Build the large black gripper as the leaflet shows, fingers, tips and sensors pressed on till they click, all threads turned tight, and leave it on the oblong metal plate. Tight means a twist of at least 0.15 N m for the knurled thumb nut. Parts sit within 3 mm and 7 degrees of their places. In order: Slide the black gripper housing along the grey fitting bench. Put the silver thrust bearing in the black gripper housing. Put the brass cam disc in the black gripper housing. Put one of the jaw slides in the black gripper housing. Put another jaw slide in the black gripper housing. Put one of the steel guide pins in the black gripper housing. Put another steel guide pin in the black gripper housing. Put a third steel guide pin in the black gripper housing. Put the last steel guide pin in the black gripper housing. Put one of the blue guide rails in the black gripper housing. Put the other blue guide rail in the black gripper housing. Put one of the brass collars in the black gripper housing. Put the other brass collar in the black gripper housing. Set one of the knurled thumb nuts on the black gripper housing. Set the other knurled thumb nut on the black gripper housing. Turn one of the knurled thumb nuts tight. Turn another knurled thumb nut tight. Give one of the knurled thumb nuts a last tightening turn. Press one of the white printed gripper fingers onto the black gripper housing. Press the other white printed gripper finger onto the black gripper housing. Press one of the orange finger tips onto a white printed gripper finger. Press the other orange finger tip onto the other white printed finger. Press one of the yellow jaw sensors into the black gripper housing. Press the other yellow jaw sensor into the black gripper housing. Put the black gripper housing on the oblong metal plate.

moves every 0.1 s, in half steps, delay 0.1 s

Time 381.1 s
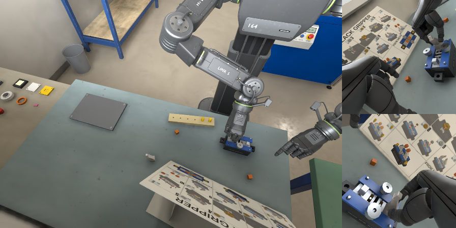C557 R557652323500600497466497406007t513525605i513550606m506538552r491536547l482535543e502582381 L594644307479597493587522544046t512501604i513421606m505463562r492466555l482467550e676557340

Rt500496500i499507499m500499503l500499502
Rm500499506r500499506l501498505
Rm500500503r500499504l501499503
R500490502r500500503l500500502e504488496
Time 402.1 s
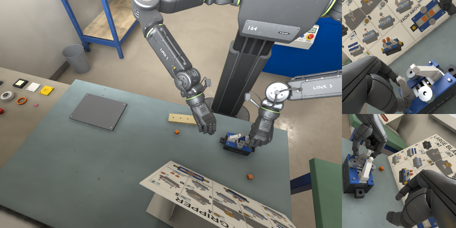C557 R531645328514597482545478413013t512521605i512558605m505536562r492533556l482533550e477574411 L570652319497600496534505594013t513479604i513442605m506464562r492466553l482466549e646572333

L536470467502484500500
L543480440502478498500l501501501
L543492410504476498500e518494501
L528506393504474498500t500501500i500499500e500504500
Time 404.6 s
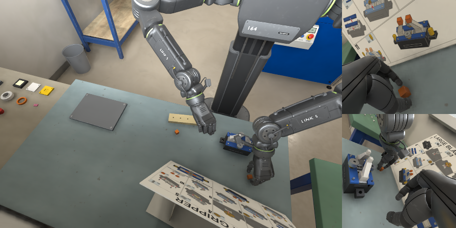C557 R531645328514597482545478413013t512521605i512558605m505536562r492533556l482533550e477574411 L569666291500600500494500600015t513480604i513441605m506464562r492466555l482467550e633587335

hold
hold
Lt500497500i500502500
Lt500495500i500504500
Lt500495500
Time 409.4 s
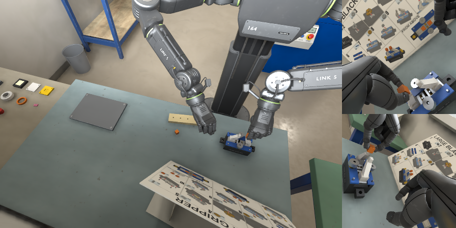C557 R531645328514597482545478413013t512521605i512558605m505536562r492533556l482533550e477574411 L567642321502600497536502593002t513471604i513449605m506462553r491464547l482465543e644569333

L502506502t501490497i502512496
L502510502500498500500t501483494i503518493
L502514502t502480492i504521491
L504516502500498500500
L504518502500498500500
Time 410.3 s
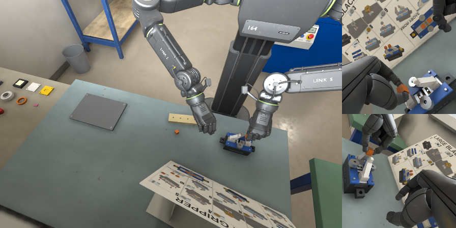C557 R531645328514597482545478413013t512521605i512558605m505536562r492533556l482533550e477574411 L567646321502600496534503594001t513469604i513449605m506462553r491464547l482465543e643572333

hold
hold
L504508502t502483493i503519492
L504502502t502485494i503518493
L504498502t502486495i503517494
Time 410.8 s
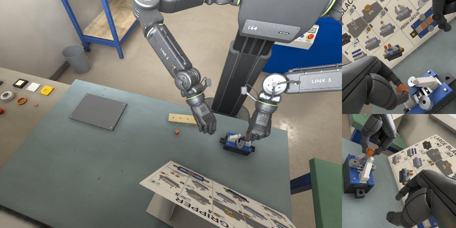C557 R531645328514597482545478413013t512521605i512558605m505536562r492533556l482533550e477574411 L567646321501600496534503594001t513469604i513449605m506462553r491464547l482465543e643572333

L504494502t502487495i503516494
L504494502t502487496i503515495
hold
hold
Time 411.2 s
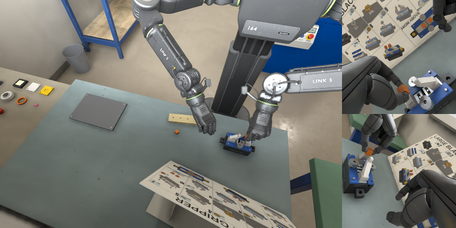C557 R531645328514597482545478413013t512521605i512558605m505536562r492533556l482533550e477574411 L567645321502600497534503594002t513470604i514449605m506462553r491464547l482465543e643572333

L502496502
Li501514495
Lt501487496
R498502502502498504500t500499500i500501500 L502498502
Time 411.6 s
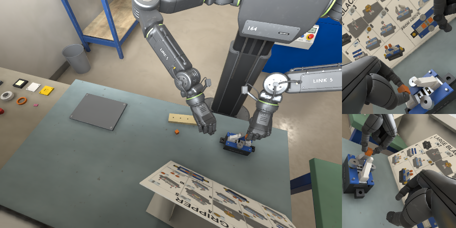C557 R531645328514597482545478413013t512521605i512558605m505536562r492533556l482533550e477574411 L567645321502600497534503594002t513471604i513449605m506462553r491464547l482465543e643571333

R492504505506496506500 L502500502
R469510509509496507500e504476494 Lt501493498i501507498
R433516519511496509500e493490517 Lt500500499i500499500e500500500
R406526527511494509500e483518541 L508500499498508502500t500501500
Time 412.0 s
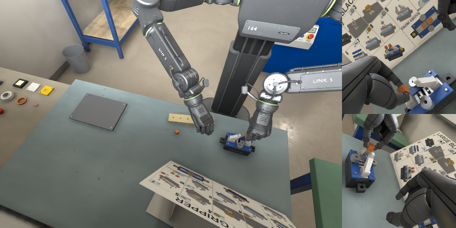C557 R526646329510599487547484414015t512520605i512559605m505536562r492533556l482533550e477571411 L567645321502600497534503594003t513471605i513448605m506462553r491464547l482465543e643571333

R392538535513494509500e482534548 L520498494496520504500t500502500i500499500e534490499
R400544534511492509500 L533496487492532507500t500502500i500498500
R418546529511492511500 L547496480492540507500t500503500i500498500
R439542521511494511500 L560498475493544509500t500506500i500495500m500501504r500502502l500500502
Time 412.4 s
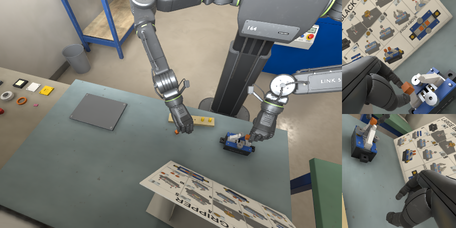C557 R508654334505600494551492415015t512520605i512559605m505536562r492533556l482533550e475576419 L571645319498600493548507588007t513474604i513446606m506462553r491464547l482465543e652570333

R457538515513494511500 L572498470493544509500r500502503l500501503
R473528510511496509500 L582498465493544511500m499500505r500502506l500502505
L583498463495542510500m499500505e607490528
L578498466497542510500t499500500m500500505l500500503e595486531
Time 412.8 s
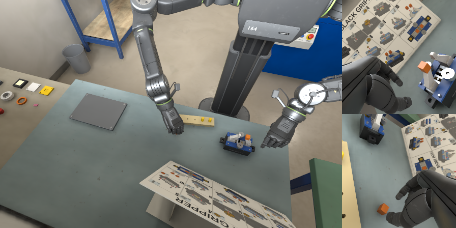C557 R502659336500600500554500416015t512520605i512559605m505536562r492533556l482533550e475579419 L583644313491599491568513572014t513479605i513442606m505463558r491466553l481467548e671569336

L568500471497542510500m500501503r500500502l501500501e572482528
L554500476497544512500m500500502l501500501e548478522
L543498481497544512500r500500502l501500501e529476516
L529498488497536510500l500500501e509476507
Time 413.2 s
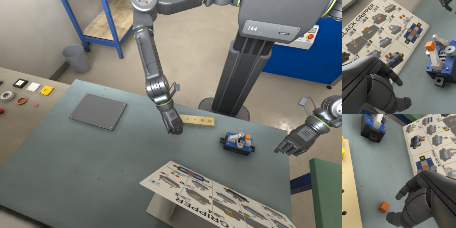C557 R502659336500600500554500416015t512520605i512559605m505536562r492533556l482533550e475579418 L593644308482598492583519552013t512479605i513442606m505464562r491466555l482467549e681566340

Ll500500501e500484502
hold
hold
L502498502
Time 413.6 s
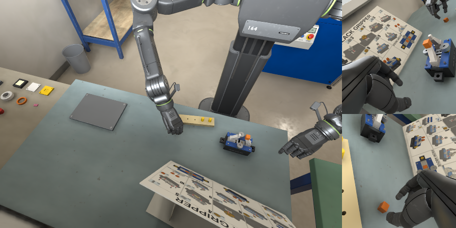C557 R502659336500600500554500416015t512520605i512559605m505536562r492533556l482533550e475579418 L594644307479597493587522544013t512479605i513442606m505464562r491466556l482467550e682564341

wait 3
R500498502
hold
hold
R500498502
hold
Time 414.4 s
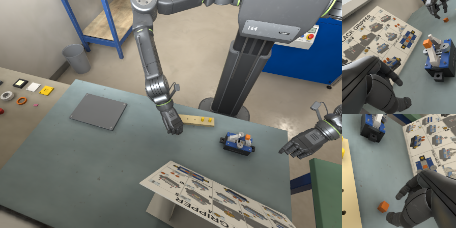C557 R501659336500600500554500416015t512520605i512559605m505536562r492533556l482533550e475579418 L595644307479597493587522544013t512479605i513442606m505464562r491466556l482467550e682564341

hold
R508510505
R513522509
R513532509
R508534505
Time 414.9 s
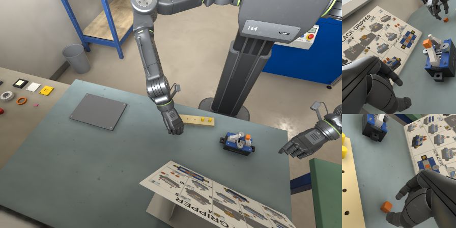C557 R503662337500600500554500416015t512520605i512559605m505536562r492533556l482533550e475580418 L595644307479597493587522544013t512479605i513442606m505464562r491466556l482467550e682564341

R504526504
R502516502
R502506502
hold
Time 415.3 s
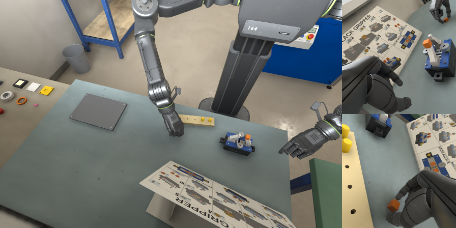C557 R503666337500600500554500416015t512520605i512559605m505536562r492533556l482533550e476582417 L595644307479597493587522544013t512479605i513442606m505464562r491466556l482467550e682564341

hold
hold
Rt500506500i500495500
hold
Ri500495500
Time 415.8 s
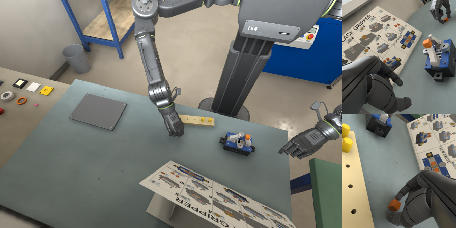C557 R503666337500600500554500416009t512524605i513556605m505536562r492533556l482533550e476582417 L595644307479597493587522544013t512479605i513442606m505464562r491466556l482467550e682564341

Rt500505500i500495500
Rt500505500i500495500
Rt500505500i501495500
Rt500502499i500498499
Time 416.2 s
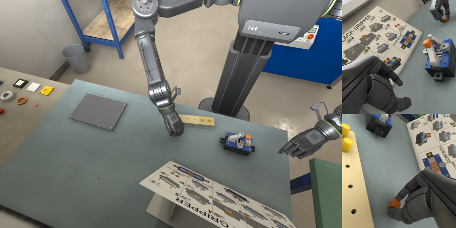C557 R503666337500600500554500416003t512528605i513552606m505536562r492533556l482533550e476582417 L595644307479597493587522544013t512479605i513442606m505464562r491466556l482467550e682564341

Rt501506498i501494498m500500499r500500499
Rt501509497i501491497m500500497r500500497l500500498
hold
Rt501509497m500500497
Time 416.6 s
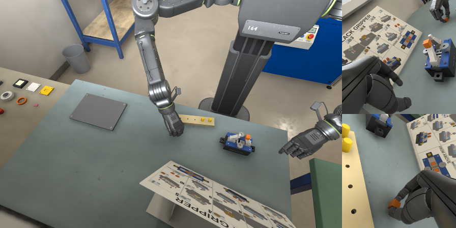C557 R503666337500600500554500416002t513528604i513551605m505536560r492533554l482533548e476582417 L595644307479597493587522544013t512479605i513442606m505464562r491466556l482467550e682564341

Rm500500497r500500498l501500498
Rr500500498
Rm500500497r500500498l500500498
hold
Rm500500497r500500498l500500498
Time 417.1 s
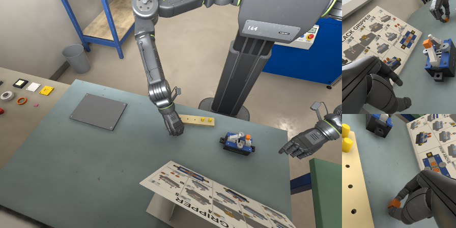C557 R503666337500600500554500416002t513529604i513551605m505537556r492533551l482533546e476582417 L595644307479597493587522544013t512479605i513442606m505464562r491466556l482467550e682564341

hold
R504490502500504500500
R506480500500512500500i502491497m500501498r500501498l500501499
R514468497500520500500
R524460496500528500500e500460494
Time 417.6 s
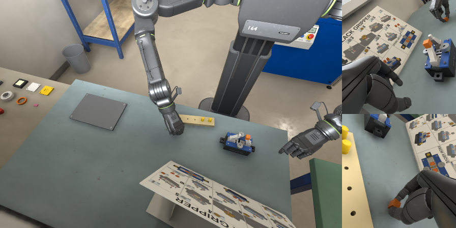C557 R503664337500600500551500414003t513529604i513551605m505537553r492534549l482534544e475579417 L594644307479597493587522544013t512479605i513442606m505464562r491466556l482467550e682564341

R540454493500532500500e500472496 Le496500498
R555446488498534500500e502488496 Le496500498
R575440480498536500500r500501499l500501499
R594438473498538500500
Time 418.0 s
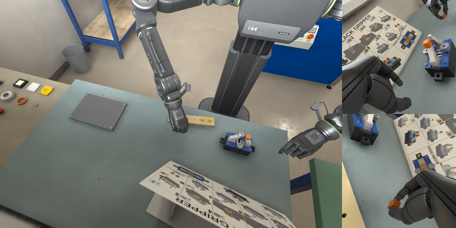C557 R510657335500600500534500406003t513529604i514551605m505538553r492534548l482534544e475576416 L595644307479597493587522544013t512479605i513442606m505464562r491466556l482467550e682564341

R608442467498538500500
R618448467498538500500
R624456468498536500500r499501499e545510412
R628464468498536500500e556504401
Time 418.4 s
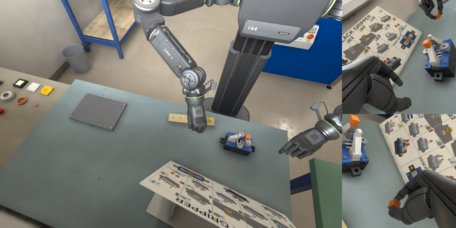C557 R528647330499600500513500401003t513529604i514551605m505538553r492535547l482535543e480577405 L595644307479597493587522544013t512479605i513442606m505464562r491466556l482467550e681564341

R628470468498536500500e568506396
R626476470498536500500e586500391
R612482475498536500500e587500403
R593486481498536500500e582484417
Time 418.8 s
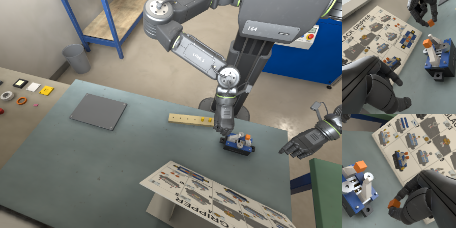C557 R550643325499600500492500400003t513529604i514551605m505538553r491536547l482535543e493577388 L595644307479597493587522544013t512479605i513442606m505464562r491466556l482467550e682564341

R559490489498536500500e569478438
R532494497498534500500e553474458
R512496501498524500500e532480475
hold
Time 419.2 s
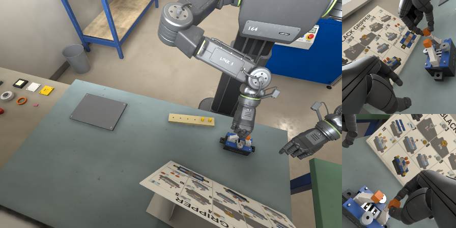C557 R560641322499600499472499404003t513529604i514551605m505538553r491536547l482535543e503574380 L595644307479597493587522544013t512479605i513442606m505464562r491466556l482467550e682564341

hold
hold
Rt502509497i500492497
hold
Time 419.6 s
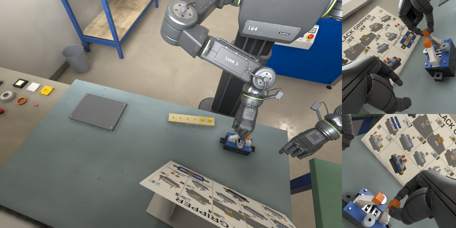C557 R560641322499600499469499405003t513529604i514551605m505538553r491536547l482535543e503573379 L595644307479597493587522544013t512479605i513442606m505464562r491466556l482467550e682564341

hold
hold
R498498504
R496498504
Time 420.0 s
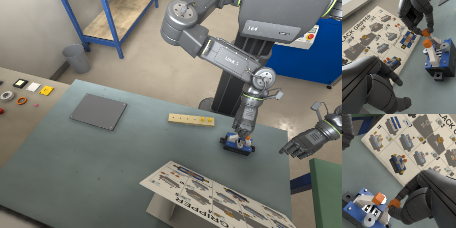C557 R560641322499600499469499405003t514529604i513551605m505538553r491536547l482535543e503573379 L595644307479597493587522544013t512479605i513442606m505464562r491466556l482467550e682564341

hold
hold
R500500502
hold
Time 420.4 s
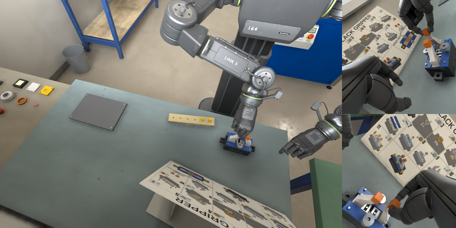C557 R560641323499600499469499405003t514529604i513551605m505538553r491536547l482535543e503573379 L595644307479597493587522544013t512479605i513442606m505464562r491466556l482467550e682564341

hold
R500498504498496502500e504490498
R500496506496492506500e504482498
R500500506e508480495
R500504504e508482495
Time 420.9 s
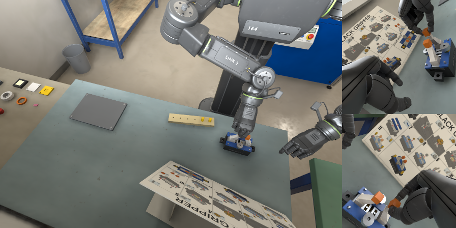C557 R560641323497600498472497404003t514529604i513551605m505538553r491536547l482535543e504571379 L595644307479597493587522544013t512479605i513442606m505464562r491466556l482467550e682564341

R500506502t500508498i501491497
R500506502
R500504502500498500500
hold
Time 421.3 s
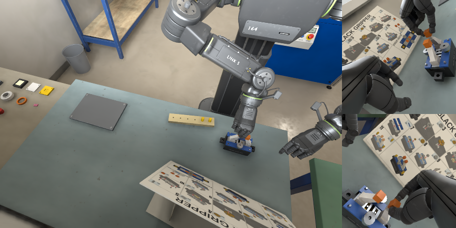C557 R560642323496600497472497404003t513529604i513551605m505538553r491536547l482535543e505570378 L595644307479597493587522544013t512479605i513442606m505464562r491466556l482467550e682564341

R498502504
hold
hold
hold
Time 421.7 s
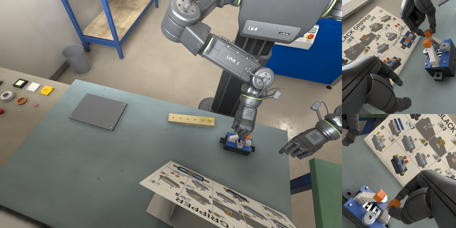C557 R560643323496600497473497404003t513529604i513551605m505538553r491536547l482535543e505570378 L595644307479597493587522544013t512479605i513442606m505464562r491466556l482467550e682564341

R500504502500502500500t501514495i502486495m500500501r500500501
R500508502t502520492i503481492
R500512502500502500500i504480492
R498514502500502500500r500501500
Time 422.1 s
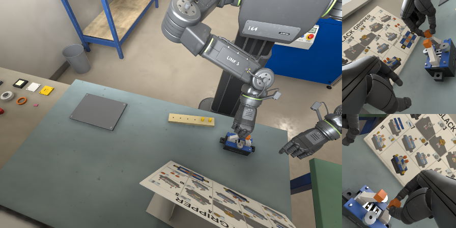C557 R560643323496600497472496404002t513530604i513550605m505538553r491536548l482535543e505571378 L595644307479597493587522544013t512479605i513442606m505464562r491466556l482467550e682564341

R498514502m500500499
R498516504500504500500
R498518504
R498520502
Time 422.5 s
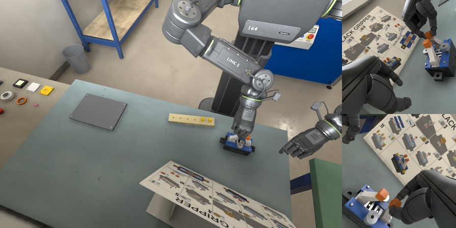C557 R560645323496600497471496404001t513530604i513551605m506538552r491536547l482535543e505572378 L595644307479597493587522544013t512479605i513442606m505464562r491466556l482467550e681564341

R498520502
R498518502500502500500
hold
hold
